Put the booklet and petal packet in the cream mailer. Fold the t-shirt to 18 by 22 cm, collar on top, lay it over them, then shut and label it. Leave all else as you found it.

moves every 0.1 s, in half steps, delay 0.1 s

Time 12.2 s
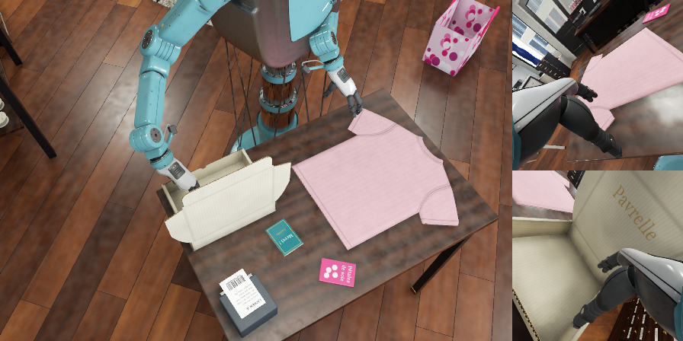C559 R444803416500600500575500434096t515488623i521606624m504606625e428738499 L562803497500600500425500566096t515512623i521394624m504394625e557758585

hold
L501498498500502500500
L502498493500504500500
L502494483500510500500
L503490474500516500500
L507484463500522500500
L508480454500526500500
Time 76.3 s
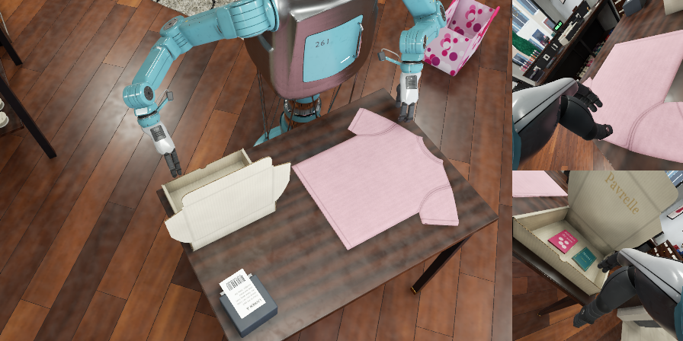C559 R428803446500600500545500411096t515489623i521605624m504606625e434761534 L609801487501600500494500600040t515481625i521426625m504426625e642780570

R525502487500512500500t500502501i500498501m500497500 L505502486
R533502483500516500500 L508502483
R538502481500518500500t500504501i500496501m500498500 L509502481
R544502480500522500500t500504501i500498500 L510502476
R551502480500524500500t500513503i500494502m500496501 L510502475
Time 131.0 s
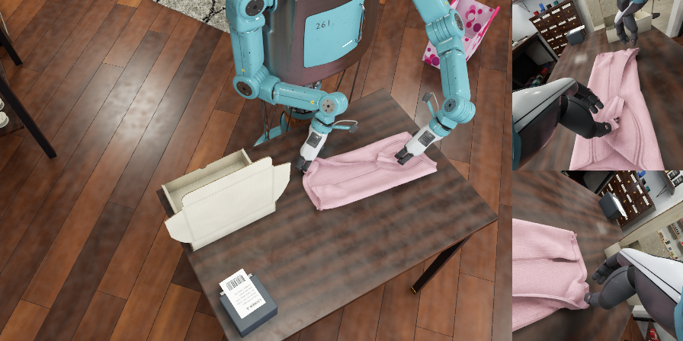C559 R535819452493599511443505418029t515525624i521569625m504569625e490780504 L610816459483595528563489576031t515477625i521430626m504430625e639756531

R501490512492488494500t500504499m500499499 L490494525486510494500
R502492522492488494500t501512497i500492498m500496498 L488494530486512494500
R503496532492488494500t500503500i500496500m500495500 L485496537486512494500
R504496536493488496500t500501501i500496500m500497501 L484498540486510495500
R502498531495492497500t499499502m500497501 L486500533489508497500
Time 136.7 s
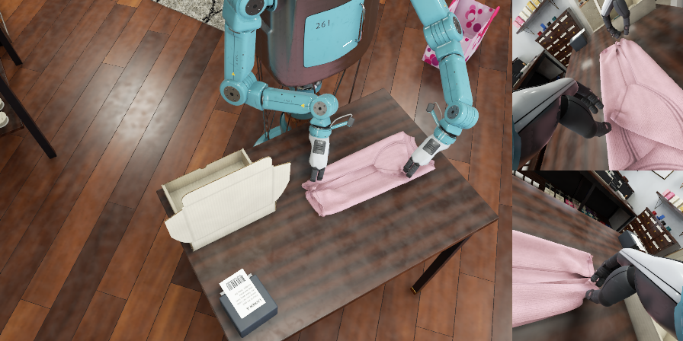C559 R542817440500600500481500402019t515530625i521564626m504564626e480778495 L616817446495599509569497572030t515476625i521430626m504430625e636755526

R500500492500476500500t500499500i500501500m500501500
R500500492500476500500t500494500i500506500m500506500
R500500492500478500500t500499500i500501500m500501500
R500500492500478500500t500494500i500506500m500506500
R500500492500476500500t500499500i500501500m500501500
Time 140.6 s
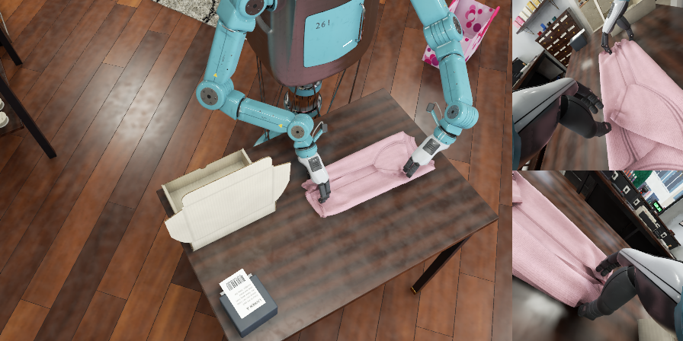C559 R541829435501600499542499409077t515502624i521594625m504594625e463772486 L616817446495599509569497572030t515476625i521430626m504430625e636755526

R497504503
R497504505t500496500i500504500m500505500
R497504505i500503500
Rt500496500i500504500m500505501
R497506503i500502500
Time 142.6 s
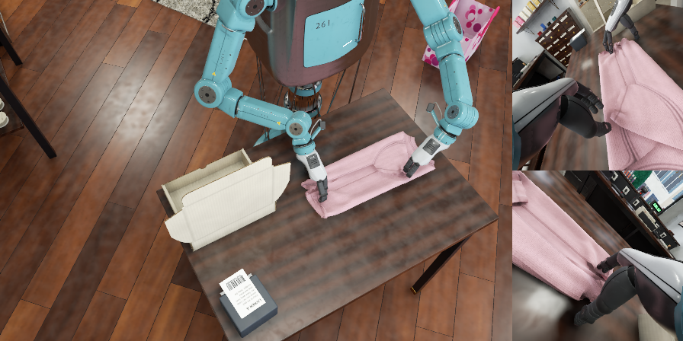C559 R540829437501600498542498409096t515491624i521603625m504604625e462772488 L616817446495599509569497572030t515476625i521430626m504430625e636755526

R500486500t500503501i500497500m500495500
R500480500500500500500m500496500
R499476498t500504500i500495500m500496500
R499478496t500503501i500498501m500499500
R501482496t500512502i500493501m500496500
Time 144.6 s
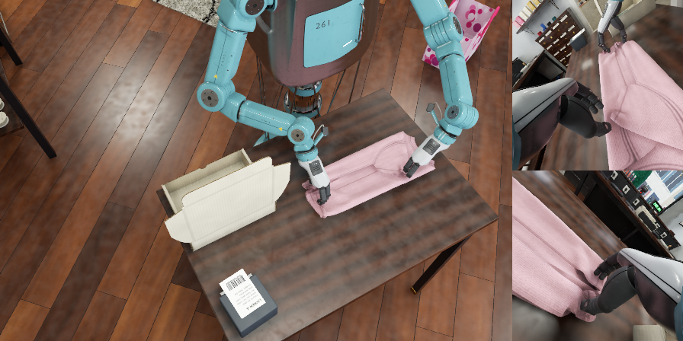C559 R541828430500600499542499409054t515512625i521580626m504581625e464772484 L616817446495599509569497572030t515476625i521430626m504430625e636755526

Rt500511498i500492499m500494499
Rt500508499i500494499m500495499
R500502500m500496500
Ri500499501m500497501
Rt500499501i500500501m500498501
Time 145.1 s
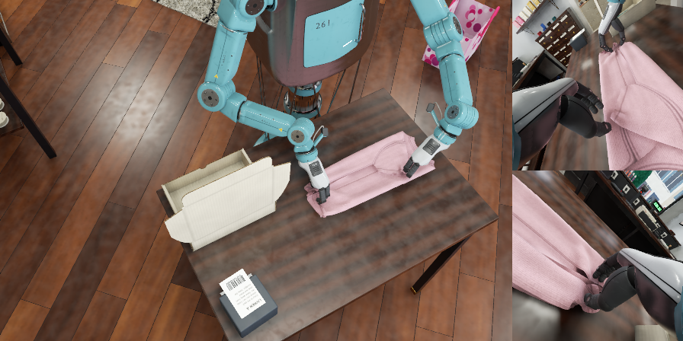C559 R541829430500600499542499409036t515523623i521573624m504575624e464772484 L616817446495599509569497572030t515476625i521430626m504430625e636755526

Rt500498500
Rt500497501i500502500m500502500
Rt500492500i500507500m500506500
Rt500489501i500510500m500510500
Rt500490500i500509500m500509500
Rt500492500
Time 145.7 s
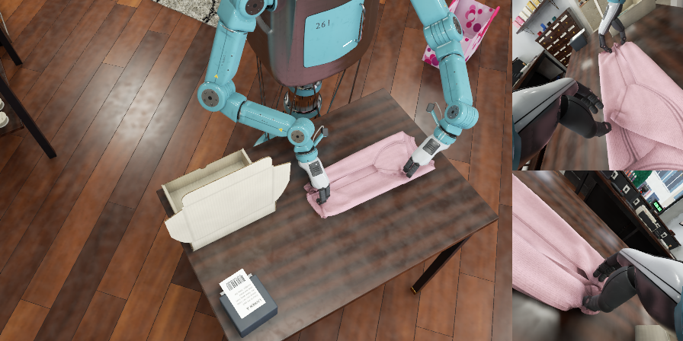C559 R541829430500600499542499409047t515516624i521578625m504578625e465772484 L616817446495599509569497572030t515476625i521430626m504430625e636755526

Rt500494500
hold
hold
R500502500
hold
R500504500t500501500
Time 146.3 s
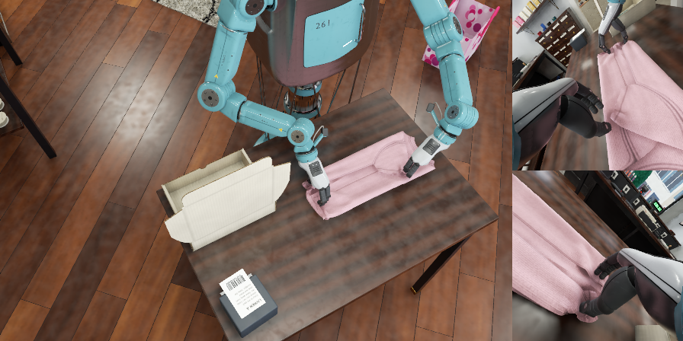C559 R541829430500600499542499409061t515507624i521583625m504584625e464772484 L616817446495599509569497572030t515476625i521430626m504430625e636755526

hold
R500504500t500502500
hold
R500504500i500501500
Rt500502500m499501500
hold
Rt500503500
Rt501501500i500503500m500503500
R498504501t501500500i501504500m500504501
R499504502
R497504505t500497500i501505500m500505501
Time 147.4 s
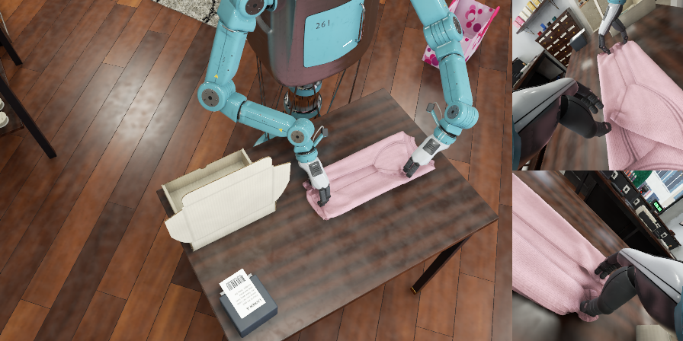C559 R541829431500600499542499409062t515509624i521586625m504586625e465772484 L616817446495599509569497572030t515476625i521430626m504430625e636755526

Rt500498500i500503500m500504500
R497506505500500500500t500494500i500506500m500507500
R497506505t500495500i500503500m500504500
R497504505500500500500t501491500i500506500m500507500
R497506505t501493500i500503500m501505500
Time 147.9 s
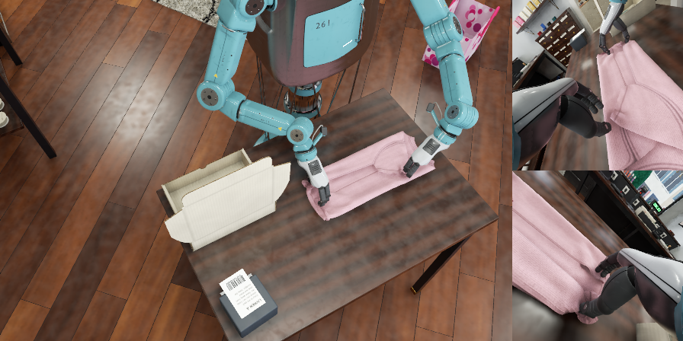C559 R541829432501600499542498409071t515505624i521591625m504591625e464772485 L616817446495599509569497572030t515476625i521430626m504430625e636755526

R495506505t501491500i500505500m501507500
Rt500492499i499504499m501506499
R497506505t500492499i499505499m500506500
R497506505t500492499i499505499m500507500
R497504505i500504500
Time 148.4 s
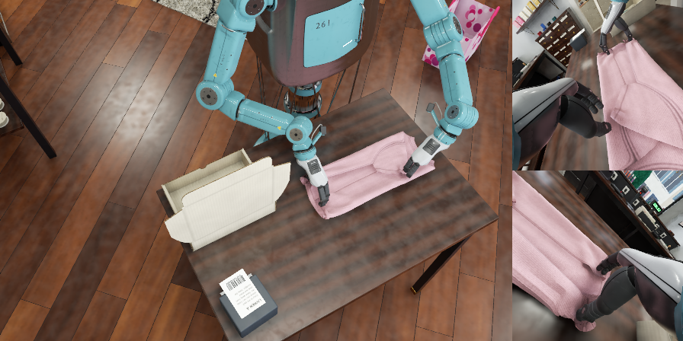C559 R540829433501600498542498409087t515496624i521598625m505598625e463772486 L616817446495599509569497572030t515476625i521430626m504430625e636755526

R495504505t501495499i500504500m500505500
R495506505t501496499m499504500
Rt501496499i500503500m499505500
R497506505m499503500
R497506505i501501500
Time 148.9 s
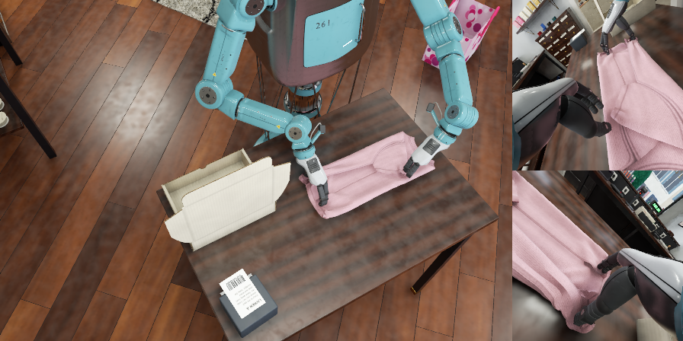C559 R540830434501600498542498409096t515490623i521604625m504604625e463772487 L616817446495599509569497572030t515476625i521430626m504430625e636755526

R497506503t500499500i501499500m500501500
Rt500500501i501498500m500500501
Ri500497501m500499501
Rt500501500m500498500
Rt500504501i500495501m500499500
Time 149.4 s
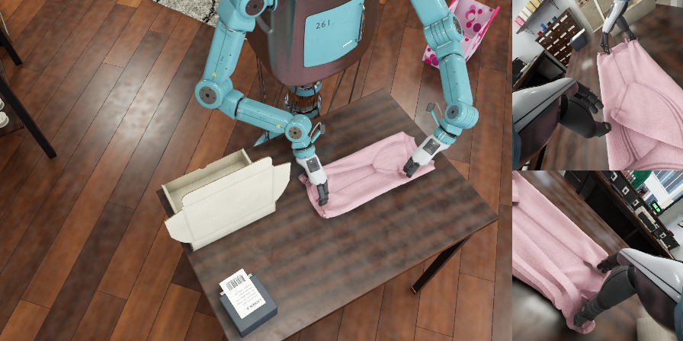C559 R540829434501600498542498409096t515490624i521603625m504604625e462772487 L616817446495599509569497572030t515476625i521430626m504430625e636755526

Rt500511503i500491502m500497501
Rt500518504i499488502m500495501
Rt500517503i499489502m500494501
Rm500496500
Rt501509501i500496500
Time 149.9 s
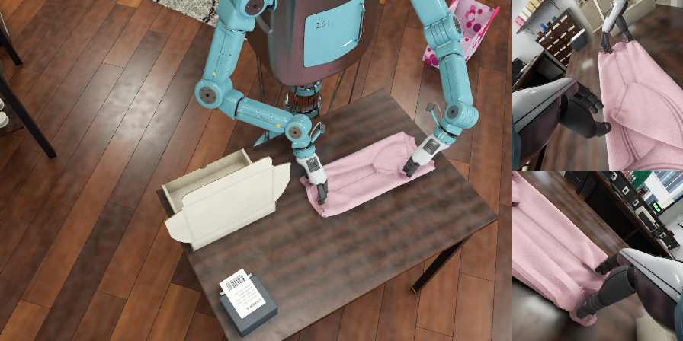C559 R540829434501600498542498409079t515501627i520592627m504599626e462772487 L616817446495599509569497572030t515476625i521430626m504430625e636755526

Rt501504500i500499500
Rt501501500i500501499m500501500
Rt501500499i500502499
R496504501t500499499i500503499
R496494501t500495499i501505499m500502500
R496478501t500492499i501506500
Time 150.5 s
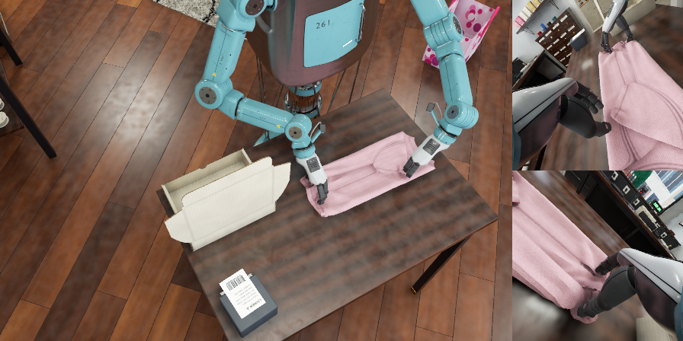C559 R540829434501600499542499409078t515502626i521593626m504598626e462772487 L616817446495599509569497572030t515476625i521430626m504430625e636755526

R497460503t500495499i500503500m500498500
R492448508t500503500i500497500m500498500
R483442515502500501500t500499499i500500499m500499499
R466442526t500503499i500498499m500496499
R449446535502500501500t500501500i500501500m500499500
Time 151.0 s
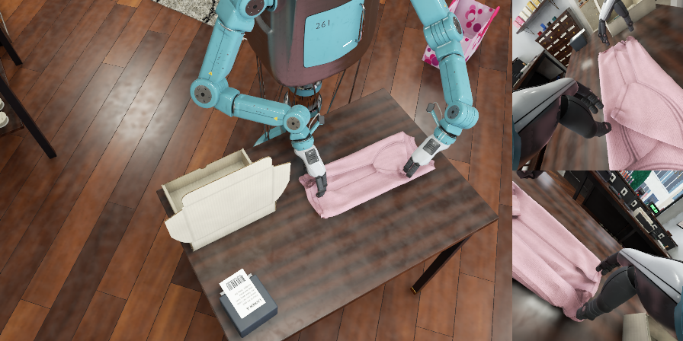C559 R538820435501600499542499409083t515498625i521595626m504598626e458770486 L616817446495599509569497572030t515476625i521430626m504430625e636755526

R440458537t501513501i500491501m500495500
R434468532t500504500i500496500m500496500
R428478524501498502500m500495500e423442506
R421484515t500500499i500498499m500495500
R418488510502496499500t500503500i500496500m500495501
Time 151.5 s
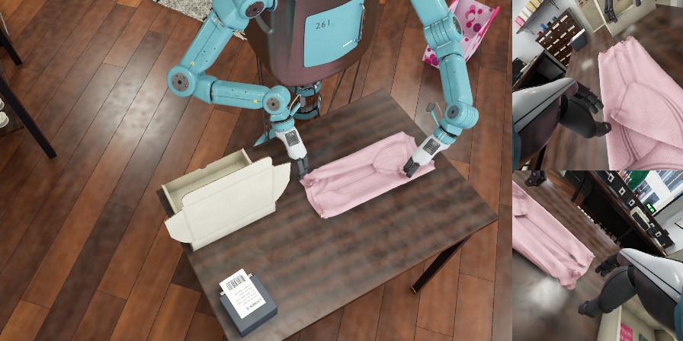C559 R521808444500600500542500409072t515504625i521591626m504592625e441760489 L616817446495599509569497572030t515476625i521430626m504430625e636755526

R415488509t500504500i500495500m500495500
R417486506500498500500t500505500i500495500m500495500
R421484505501498502500t500506500i500496500m500498500
R427484505501496502500t499500500i500499500e457404510
R433484504t500501500i500499500m500499500e464434543
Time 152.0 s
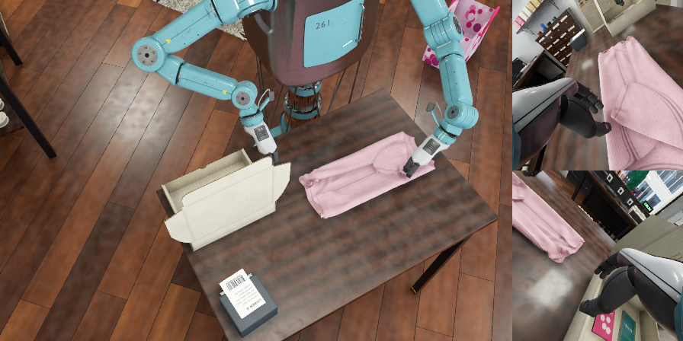C559 R499804446500600500545500411060t515509624i521585625m504585625e422733489 L616817446495599509569497572030t515476625i521430626m504430625e636755526

R430482502500498500500t500509500i500493500m500496500e474460573
R426480502t500501500i500498500m500498500e483486606
R429480499499498502500t500503500i500498500m500498500e496510615
R441484497t501509499i500493499m500495499e507522595
R458488497501498502500t500501500i500498500m500498500e509518564
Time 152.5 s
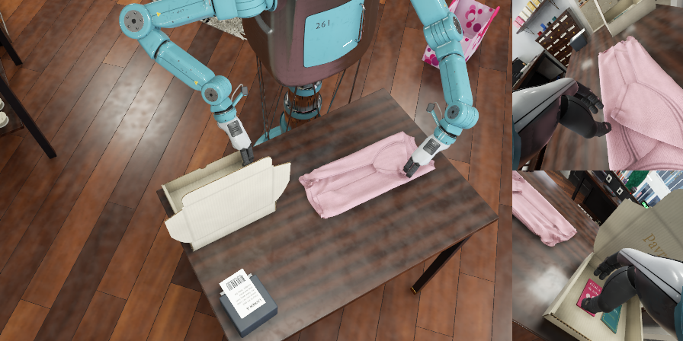C559 R481799447500600501547500412053t515513625i521581625m504583625e416724510 L616817446495599509569497572030t515476625i521430626m504430625e636755526

R472492497t500503500i500497500m500498500e508512537
R485496498t500496500i500503500e505508519
Rt500497500i500502500
hold
hold
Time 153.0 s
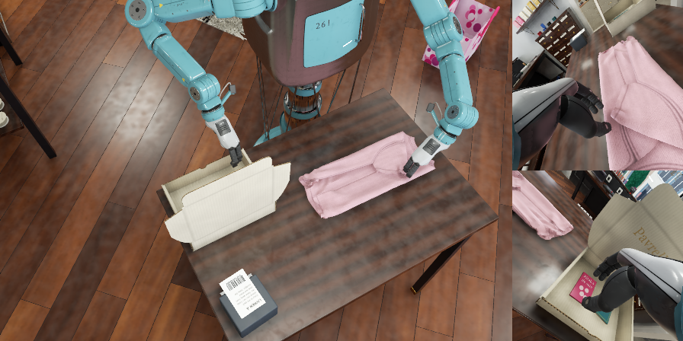C559 R475797446500600501548501412048t515516624i521579625m504580625e417727519 L616817446495599509569497572030t515476625i521430626m504430625e636755526

hold
B500498496
B501493484
B502486467
B502480451
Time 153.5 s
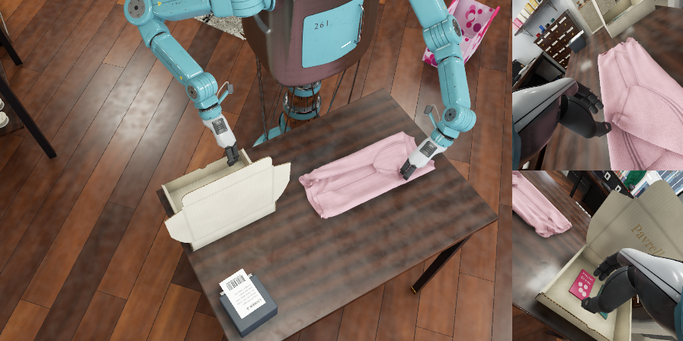C559 R470797448499600501545501411050t515514624i521579625m504580625e416727521 L612817442495599509571497570030t515476625i521430626m504430625e634755523

B502475440
B502473435
B503473434
B503475439
B502478448
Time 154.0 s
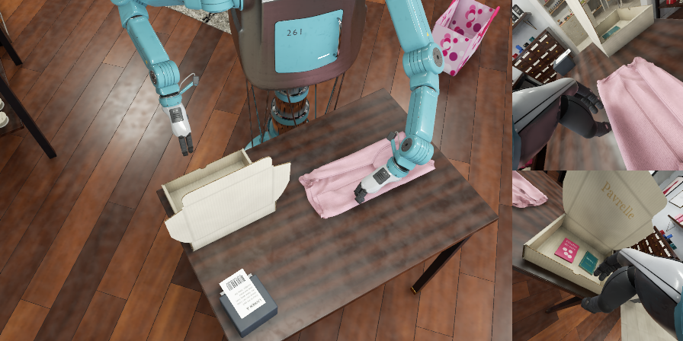C559 R437797458500600501523501403050t515514624i521579625m504580625e402727541 L573817421498599510586497552030t515476625i521430626m504430625e616755496

B501484462
B501491478
hold
hold
hold
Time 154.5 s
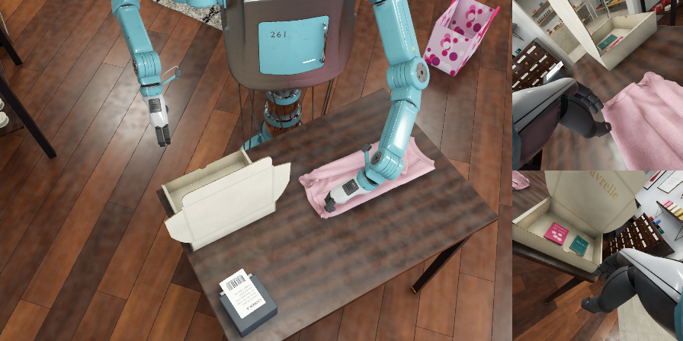C559 R424797466500600501513501401050t515514624i521579625m504580625e396727554 L556817414499599511590496543030t515476625i521430626m504430625e603755482

hold
hold
R500500500
hold
hold
L497500503t500501500
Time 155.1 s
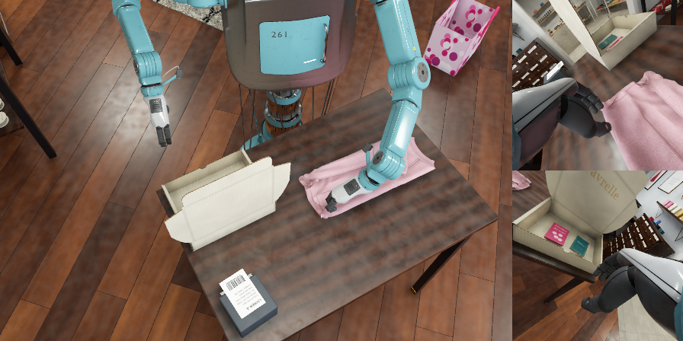C559 R424797465500600501514501401050t515514624i521579625m504580625e397727554 L556817415499599510590497543030t515476625i521430626m504430625e603755483

L493500506498500501500t500502500i500498500m500499500
L489502511496500501500
L483502515494498502500
L478502518492498500500t500503500i500497500m500497500
L479504520492498500500t500501500i500499500m500498500
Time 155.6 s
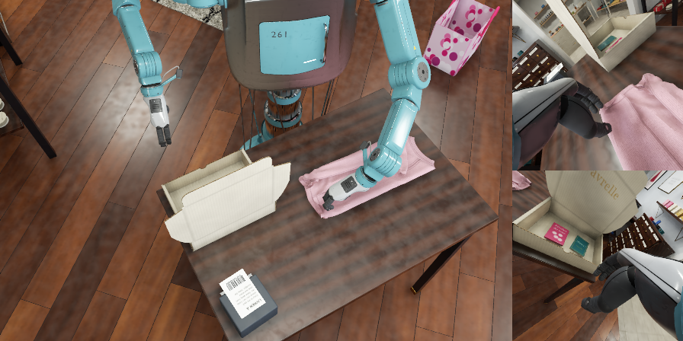C559 R424797466500600501513501401050t515514624i521579625m504580625e396727554 L554818417498600508590498544034t515477625i522429626m504429626e604756485

L479506522492500502500t500504500i500496500m500496500
L479508522492500502500t500501500i500499500m500499500
L481510520492500500500t500505500i500496500m500496500
L482510519494498502500t500501500i500499500m500499500
L485514521496498501500t500504500i500497500m500497500
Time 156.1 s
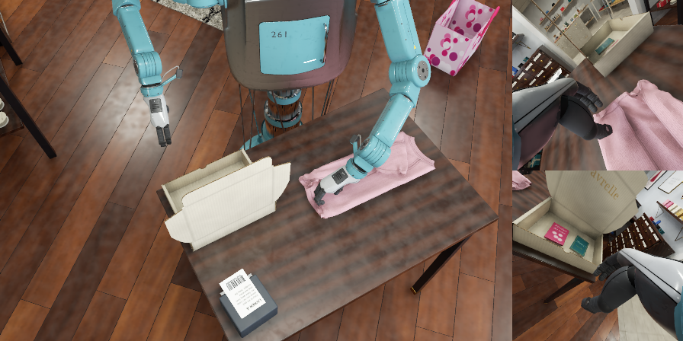C559 R424797466500600501513501401050t515514624i521579625m504580625e396727554 L548819422498600500590502544040t515481625i522425626m504425626e606761491

L486520518t500501500i500499500m500499500
L489524513t500503500i500498500m500498500
L492524508
L495524505
L499524502
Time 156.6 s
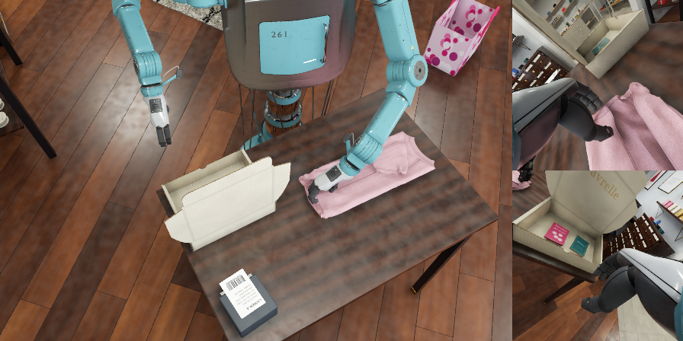C559 R424797466500600501513501401050t515514624i521579625m504580625e396727554 L545824426497600498589503545047t515484625i522422626m504422626e605763494

L500518500
L500510500
L500504500
hold
hold
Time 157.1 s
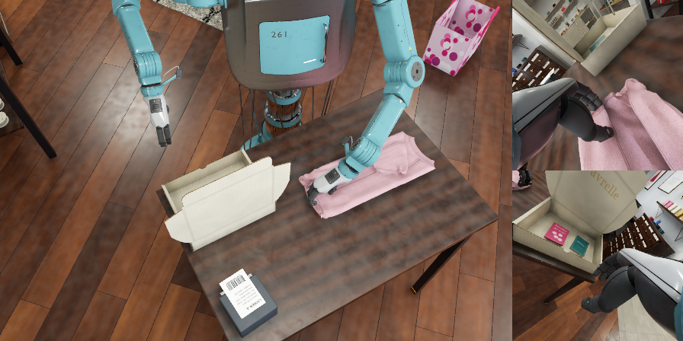C559 R424797466500600501513501401050t515514624i521579625m504580625e396727554 L545828426497600498589503545048t515485625i522422626m504422626e604764495

hold
L500502500t500501500i499499500m500499500
L500506500
L500508500
L500508500i500499500
L500510500
hold
